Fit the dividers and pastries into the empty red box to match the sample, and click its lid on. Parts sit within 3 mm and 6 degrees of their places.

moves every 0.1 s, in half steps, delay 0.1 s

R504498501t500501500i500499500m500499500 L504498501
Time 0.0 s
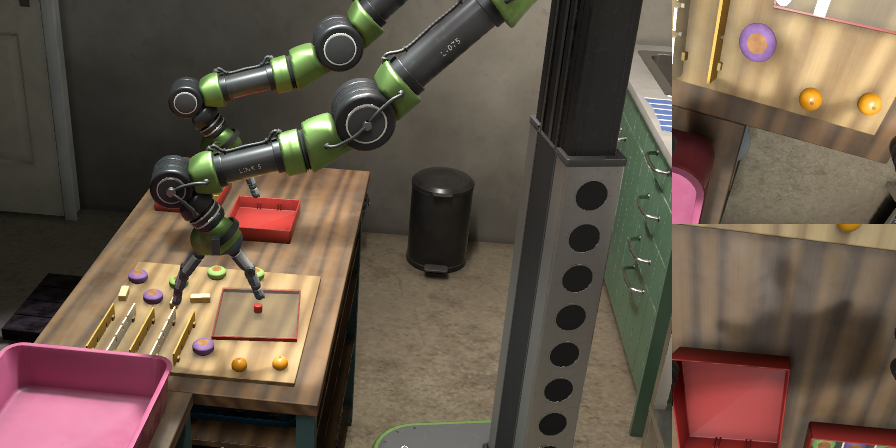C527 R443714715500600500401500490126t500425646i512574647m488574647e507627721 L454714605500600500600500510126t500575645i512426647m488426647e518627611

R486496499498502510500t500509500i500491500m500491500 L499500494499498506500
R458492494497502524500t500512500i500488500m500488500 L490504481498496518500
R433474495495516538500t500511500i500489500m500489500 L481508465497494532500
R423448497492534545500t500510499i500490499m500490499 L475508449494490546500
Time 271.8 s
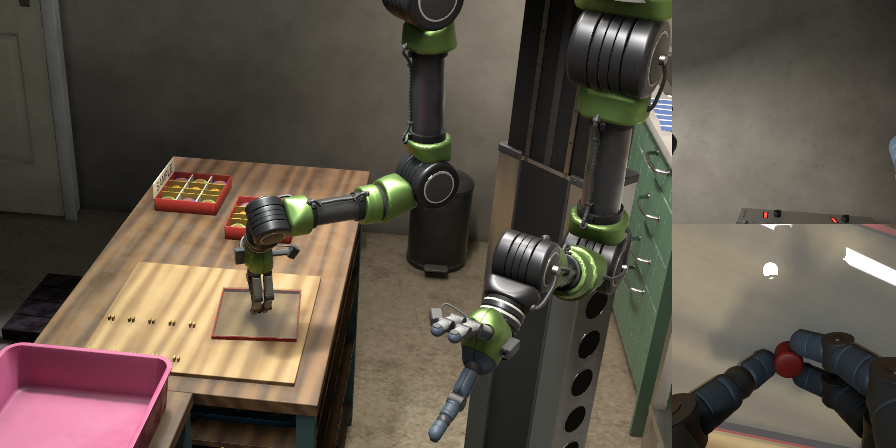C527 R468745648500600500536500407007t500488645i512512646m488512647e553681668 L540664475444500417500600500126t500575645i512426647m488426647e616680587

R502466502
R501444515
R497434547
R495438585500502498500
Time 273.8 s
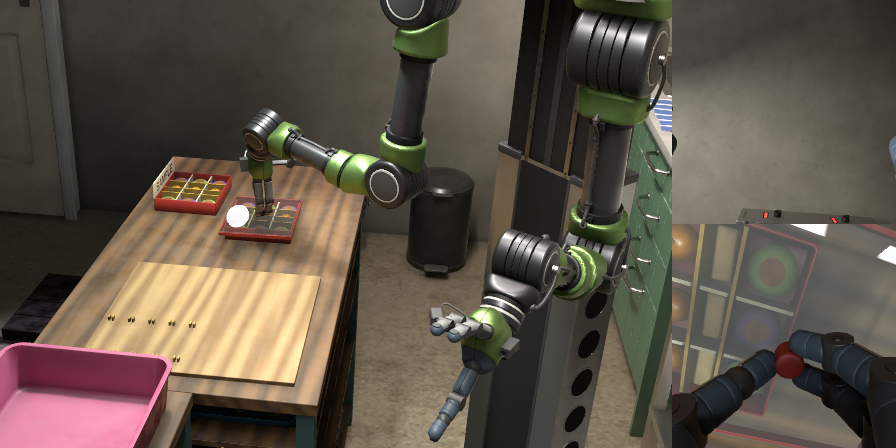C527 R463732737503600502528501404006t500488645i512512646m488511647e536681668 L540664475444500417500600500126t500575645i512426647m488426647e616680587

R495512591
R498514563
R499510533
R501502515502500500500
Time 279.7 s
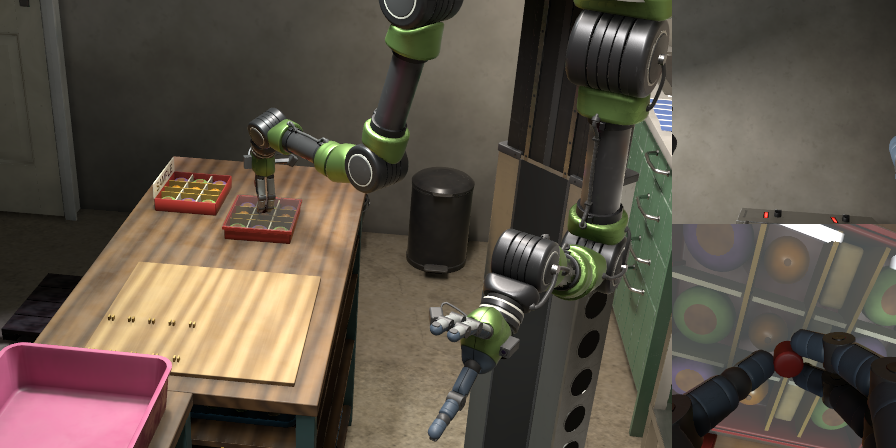C527 R463741756501600498530497405010t500486644i512513647m488512647e528679679 L540664475444499417500600500126t500575645i512426647m488426647e616680587

Rt500492500i500508499m500510499
Rt500490501i500509500m500511500
Rm500508500
hold
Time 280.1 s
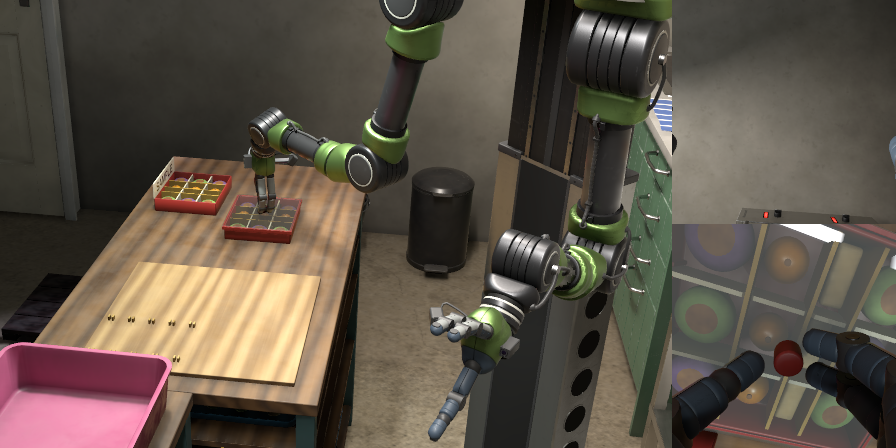C527 R463740756501600498530498405027t500478645i512521646m488522647e528679679 L540664475444499417500600500126t500575645i512426647m488426647e616680587

hold
R502486498
R500462498
R503430497
R507398495
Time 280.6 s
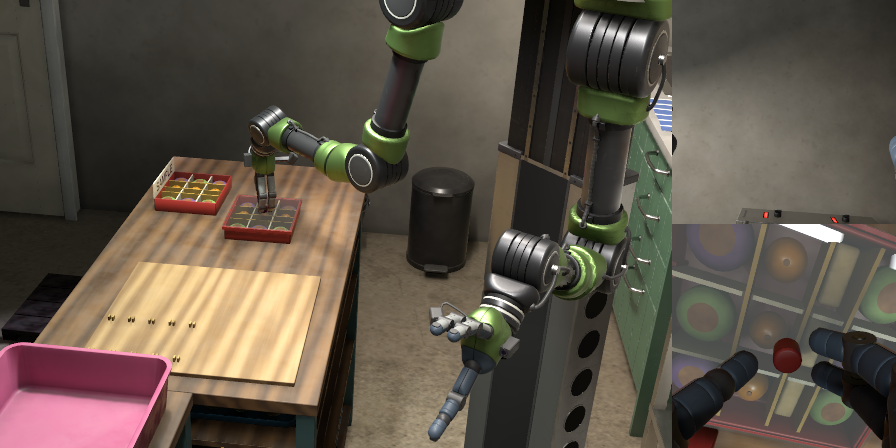C527 R463738756501600498530497404031t500475645i512523646m488524647e528679679 L540664475444500417500600500126t500575645i512426647m488426647e616680587

R522380486
R541376473
R567396452
R591426437
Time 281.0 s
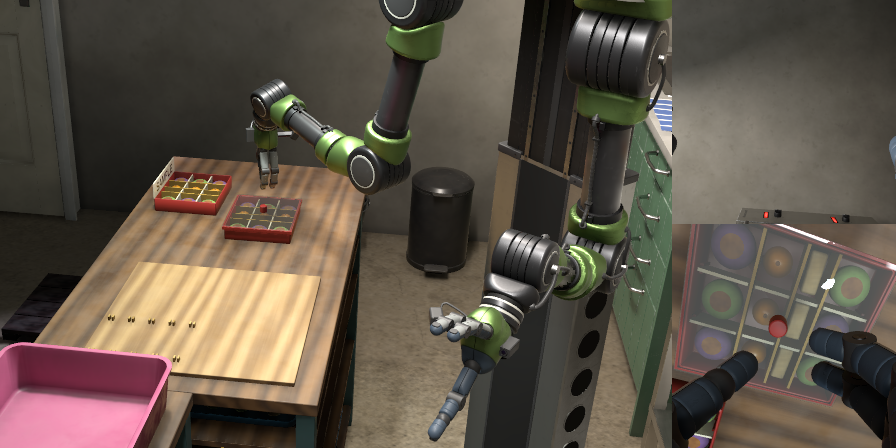C527 R465720754500600498530498404032t500475645i512524646m488524647e529679677 L540664475444499417500600500126t500575645i512426647m488426647e616680587

R603460425
R605486426
R591504433
R573516449
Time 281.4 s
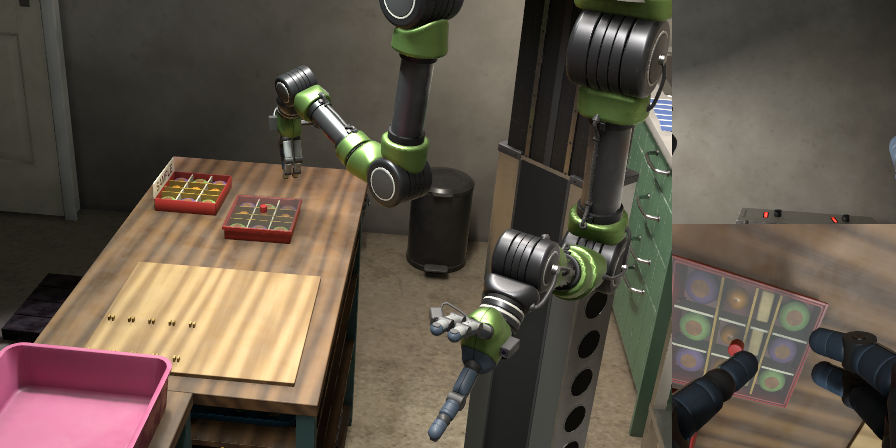C527 R481711743500600498530498405032t500475645i512524646m488524647e541681666 L540664475444499417500600500126t500575645i512426647m488426647e616680587

R549518466
hold
R510506494
hold
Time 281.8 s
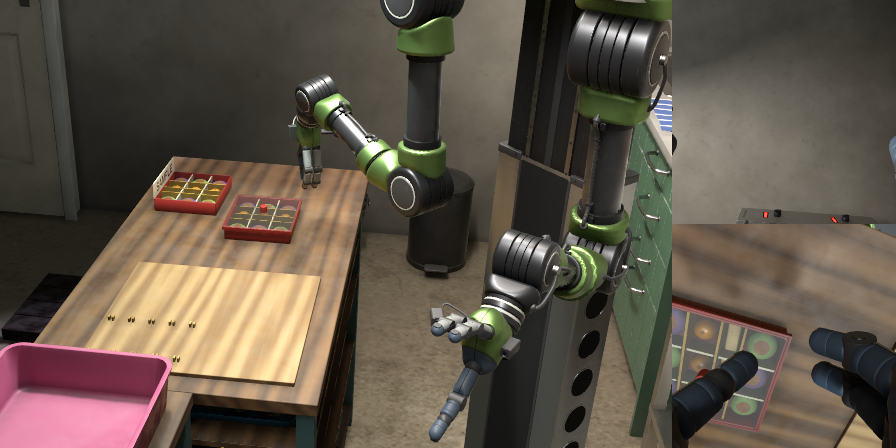C527 R491713735500600498530498405032t500475645i512524646m488524647e549681657 L540664475444500417500600500126t500575645i512426647m488426647e616680587

hold
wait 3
R502500502
hold
hold
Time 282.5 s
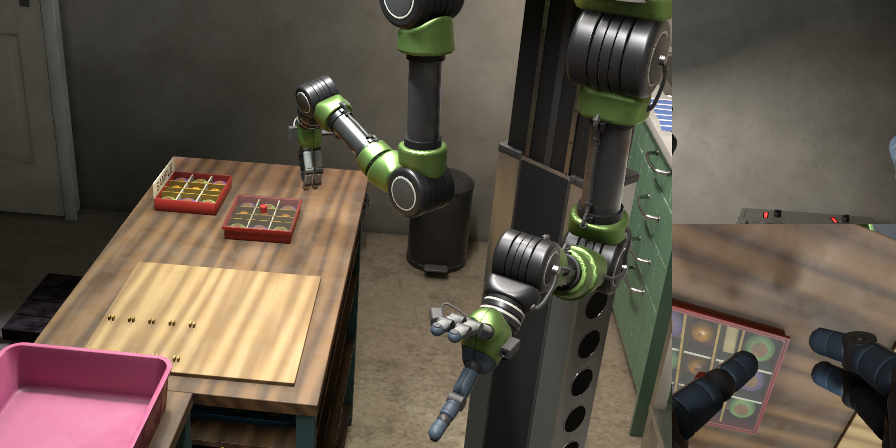C527 R491713735501600498530498405032t500475645i512524646m488524647e549681656 L540664475444500417500600500126t500575645i512426647m488426647e616680587

hold
hold
hold
hold
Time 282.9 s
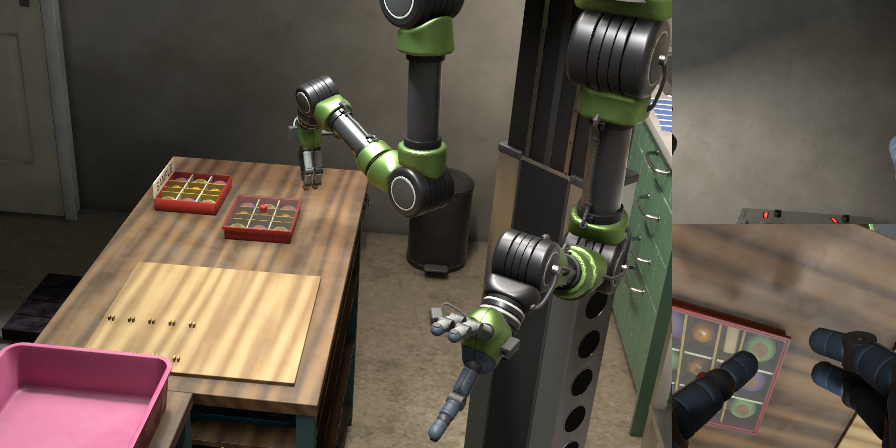C527 R491713735501600498530497405032t500475645i512524646m488524647e549681656 L540664475444500417500600500126t500575645i512426647m488426647e616680587

hold
hold
hold
hold
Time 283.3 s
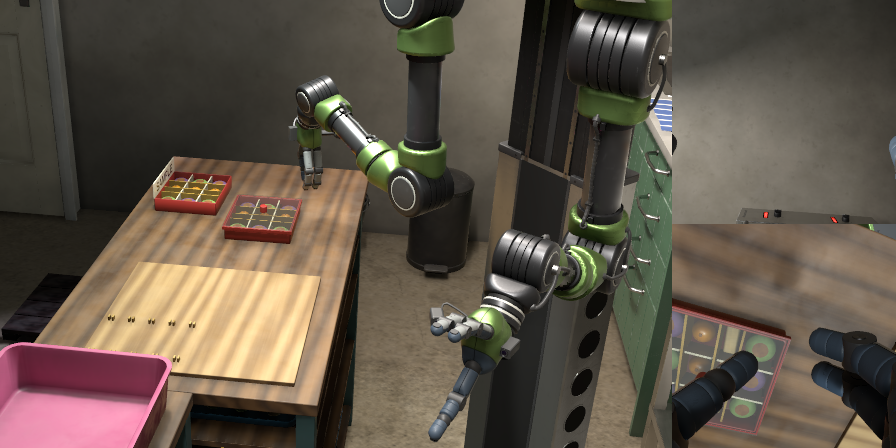C527 R491713735501600498530498405032t500475645i512524646m488524647e549681656 L540664475444500417500600500126t500575645i512426647m488426647e616680587

done
